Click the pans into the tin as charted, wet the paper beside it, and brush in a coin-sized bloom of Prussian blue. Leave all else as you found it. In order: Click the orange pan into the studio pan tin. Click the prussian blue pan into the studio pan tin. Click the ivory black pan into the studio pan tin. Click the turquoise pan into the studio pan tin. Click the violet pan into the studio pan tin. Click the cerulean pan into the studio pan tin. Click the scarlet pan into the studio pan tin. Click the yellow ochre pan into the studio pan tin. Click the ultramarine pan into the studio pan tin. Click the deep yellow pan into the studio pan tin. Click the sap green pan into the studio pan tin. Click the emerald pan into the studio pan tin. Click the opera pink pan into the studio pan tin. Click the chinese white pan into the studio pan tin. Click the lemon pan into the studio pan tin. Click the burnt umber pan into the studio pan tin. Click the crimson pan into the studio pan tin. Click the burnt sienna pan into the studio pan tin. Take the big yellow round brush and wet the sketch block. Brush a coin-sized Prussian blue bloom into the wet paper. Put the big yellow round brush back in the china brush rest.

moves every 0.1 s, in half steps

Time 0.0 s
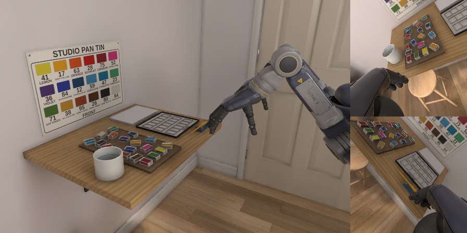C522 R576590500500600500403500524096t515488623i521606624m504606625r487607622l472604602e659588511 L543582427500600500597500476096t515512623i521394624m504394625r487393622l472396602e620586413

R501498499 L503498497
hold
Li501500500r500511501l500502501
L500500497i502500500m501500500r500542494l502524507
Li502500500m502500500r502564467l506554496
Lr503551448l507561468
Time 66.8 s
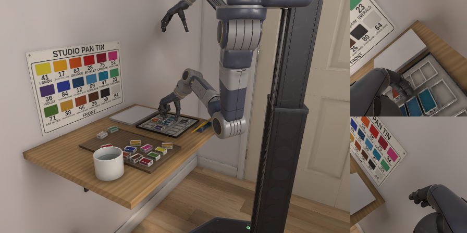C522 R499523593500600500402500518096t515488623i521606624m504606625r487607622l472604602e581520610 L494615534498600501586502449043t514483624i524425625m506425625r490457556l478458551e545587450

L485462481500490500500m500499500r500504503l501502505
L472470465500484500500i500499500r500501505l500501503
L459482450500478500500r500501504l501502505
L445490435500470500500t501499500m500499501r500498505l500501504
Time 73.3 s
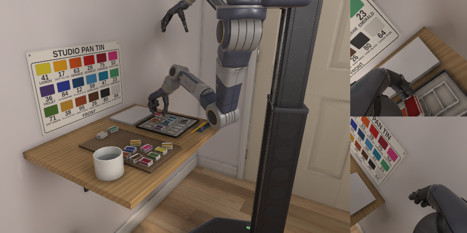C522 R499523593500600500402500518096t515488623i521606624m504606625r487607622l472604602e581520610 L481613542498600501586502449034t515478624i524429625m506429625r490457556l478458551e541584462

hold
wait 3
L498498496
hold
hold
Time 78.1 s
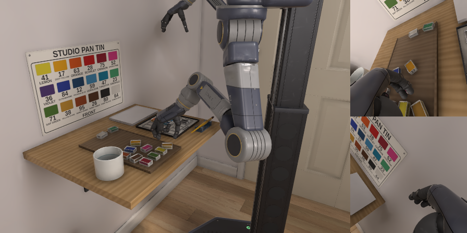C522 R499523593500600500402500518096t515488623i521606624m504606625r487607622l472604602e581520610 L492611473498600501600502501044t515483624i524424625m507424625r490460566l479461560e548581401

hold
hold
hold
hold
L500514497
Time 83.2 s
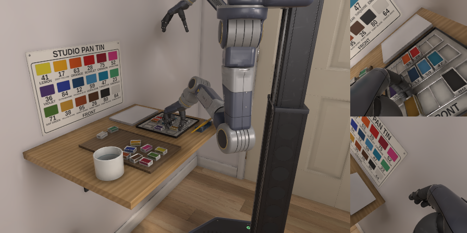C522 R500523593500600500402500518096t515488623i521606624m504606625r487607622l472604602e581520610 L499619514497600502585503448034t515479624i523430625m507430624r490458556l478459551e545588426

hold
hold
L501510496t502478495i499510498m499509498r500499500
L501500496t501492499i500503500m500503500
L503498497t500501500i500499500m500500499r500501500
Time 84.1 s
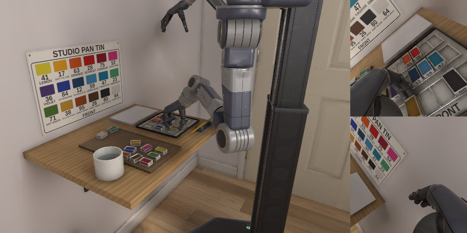C522 R499523593500600500402500518096t515488623i521606624m504606625r487607622l472604602e581520610 L499618514498600501585502448041t514483624i523426625m506426625r490458556l478459551e545589426

L500472497r500501502l500501502
L494466489i500499500m500499500r500501504l500501503
L486464480500498500500t500499500i500499500m500499501l501502506
L474472466500494500500r500500506l500500504
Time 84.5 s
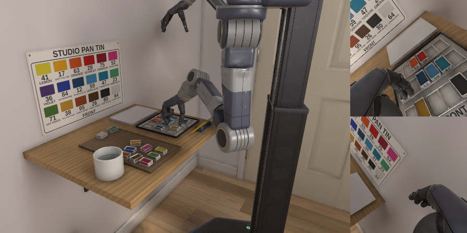C522 R499523593500600500402500518096t515488623i521606624m504606625r487607622l472604602e581520610 L498611512498600501586502449044t514484624i523425625m506424625r490459560l478460554e545589427

L461482450500492500500l500500502
L451490435500490500500r500500504l500500502
L442494427500488500500
L437496423500488500500r500500502
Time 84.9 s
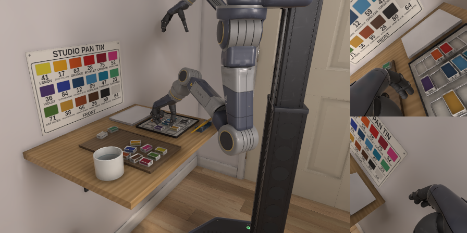C522 R499523593500600500402500518096t515488623i521606624m504606625r487607622l472604602e581520610 L487608499498600501589502455044t515483624i523424625m506424625r490460565l478460557e547588423

L437498423500488500500l501500502
L437500423500488500500e508498488
L438500422500488500500
L438500422500488500500
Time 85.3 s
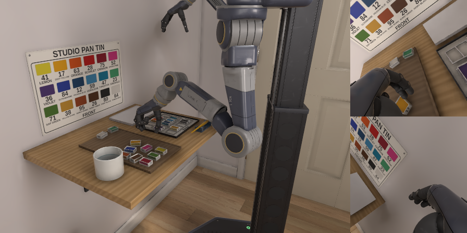C522 R499523593500600500402500518096t515488623i521606624m504606625r487607622l472604602e581520610 L473608482499600501593502463044t515483624i523424625m506424625r490459566l479460559e549588421

L439502424499488501500
L446504434499490501500l500501500
L457506443500490500500
L469512459
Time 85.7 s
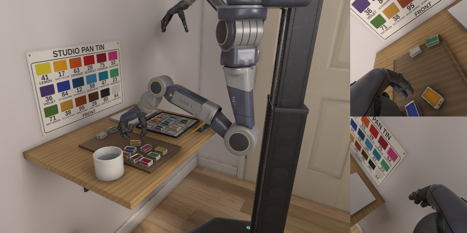C522 R499523593500600500402500518096t515488623i521606624m504606625r487607622l472604602e582520610 L461609468499600501596501471044t515483624i523424625m506424625r490460566l479461559e550588426

L481514476500496503500
L492508488
L500502494
L503500497500500500500
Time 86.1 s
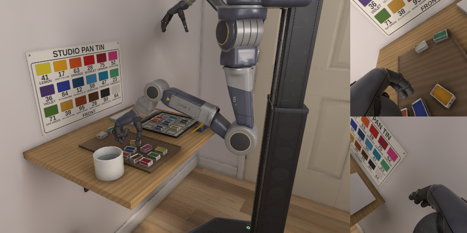C522 R499523593500600500402500518096t515488623i521606624m504606625r487607622l472604602e582520610 L458611464498600501596502473044t515483624i523424625m506424625r490460566l478461559e550588426

hold
L501502499
L501514499
L501526499
L501528499
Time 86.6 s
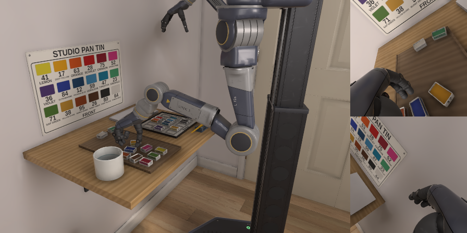C522 R499523593500600500402500518096t515488623i521606624m504606625r487607622l472604602e582520610 L458614464498600500596502473044t515483624i523424625m506424625r490460566l478461559e551588425

L501522499
L501516499
L501508499
hold
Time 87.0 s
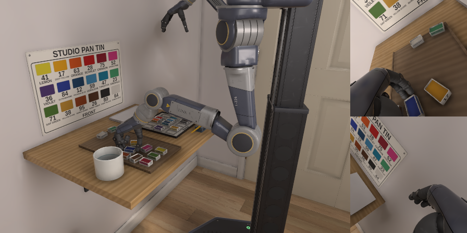C522 R499523593500600500402500518096t515488623i521606624m504606625r487607622l472604602e582520610 L458618465498600501596502473044t515483624i523424625m506424625r490460566l478461559e552588423

hold
L503500497t500496500i500504500m500505500
Lt500495500i500505500
Li500505500m500505500
Lt500501500i500502500m500501500
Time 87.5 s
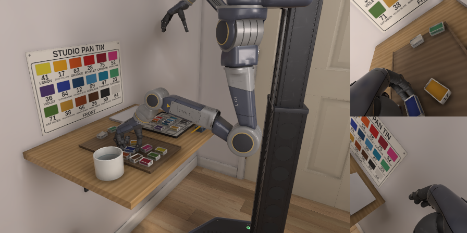C522 R499523593500600500402500518096t515488623i521606624m504606625r487607622l472604602e582520610 L458618464498600501596502473038t515481624i524428626m507428626r490460566l478461559e552588423

Lt501490498i500504499m500505498r500500499
Lt502478495i499509498m499510497r500500497l501499498
L501498499t503470491i499513496m499513495
L501488499t503472492r500500497l501499497
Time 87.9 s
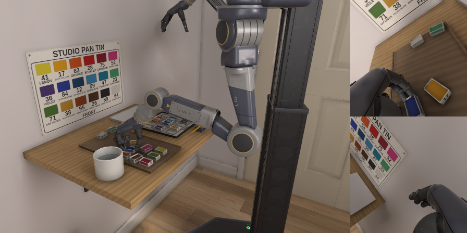C522 R499523593500600500402500518096t515488623i521606624m504606625r487607622l472604602e582520610 L458618465498600501596502473034t515478624i524429625m506429625r490459564l479460557e552588423

L503478500t503472492i499515496m500515495r500500497
L506466508t502472492l500500498
L511460518500502500500i498514497r500500497l500500498
L519468536500506500500
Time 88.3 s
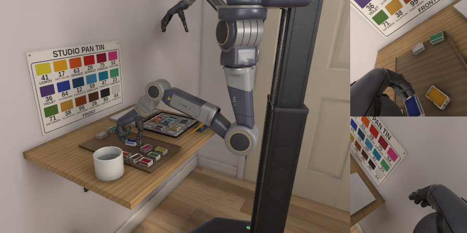C522 R499523593500600500402500518096t515488623i521606624m504606625r487607622l472604602e582520610 L460610468498600501596502472034t515479624i524429625m507429625r490460560l479460555e551588426

L529480552500508500500m499514495r500499497l500499498
L537488570500510500500
L543494581500512500500r500499497l500499498
L545496585500512500500
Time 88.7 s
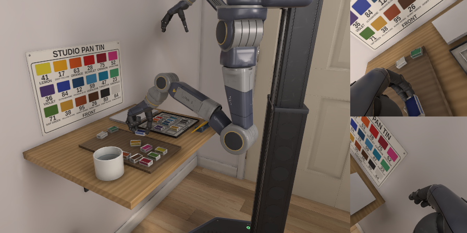C522 R499523593500600500402500518096t515488623i521606624m504606625r487607622l472604602e582520610 L468608484498600501593502464034t515479624i523429625m506429625r490459557l478459552e549589428

L545498585501512499500
L545500585501512499500t503471491r499499499l500499499
L545500585500512500500
L545502585500512500500
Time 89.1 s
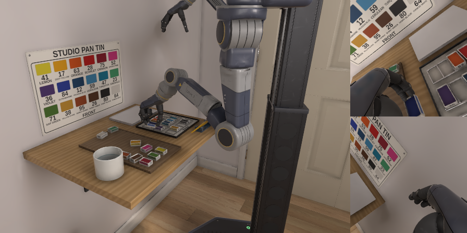C522 R499523593500600500402500518096t515488623i521606624m504606625r487607622l472604602e581520610 L477608503498600501590502456034t515478624i523429625m506429625r490458556l478458551e546589433

L543504584500512500500
L539506574500510500500e501498541
L532508560501508501500e505496534
L525516541503506500500
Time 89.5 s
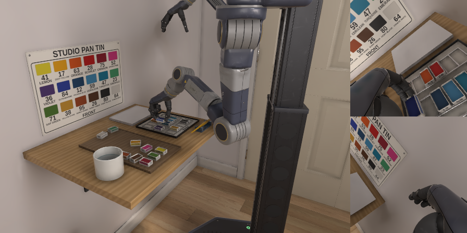C522 R499523593500600500402500518096t515488623i521606624m504606625r487607622l472604602e581520610 L484610518498600501587502450034t515478624i523429625m506429625r489458556l478458551e546589442

L514522523
L506514508500502500500
hold
L501500499
hold
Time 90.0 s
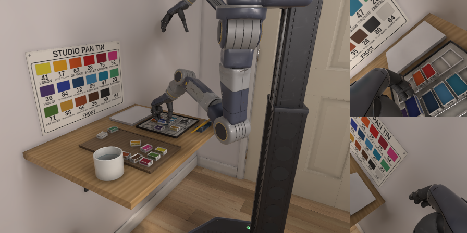C522 R499523593500600500402500518096t515488623i521606624m504606625r487607622l472604602e581520610 L486613521498600501586502448034t515478624i523429625m506429625r489458556l478458551e546588442

hold
L501508499
L500518497500502500500
L500520497
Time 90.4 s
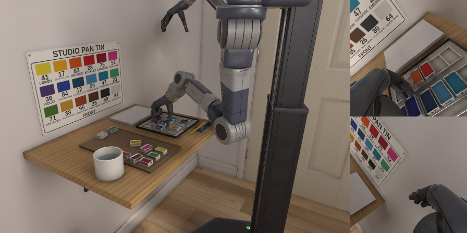C522 R499523593500600500402500518096t515488623i521606624m504606625r487607622l472604602e581520610 L486616522499600501585502448034t515478624i523429625m506429625r489458556l478458551e546589442

L500514497
L501512499
L501512499
L503512497
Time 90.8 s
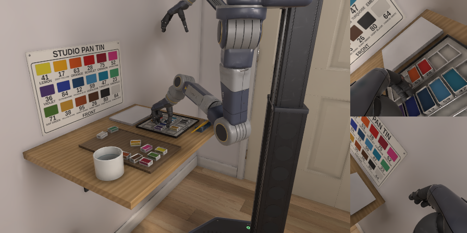C522 R499523593500600500402500518096t515488623i521606624m504606625r487607622l472604602e581520610 L486618522499600501585502448034t515478624i523429625m506429625r489458556l478458551e546589441

L503514497
L501518499
L503522497
Lm499513496r500499499
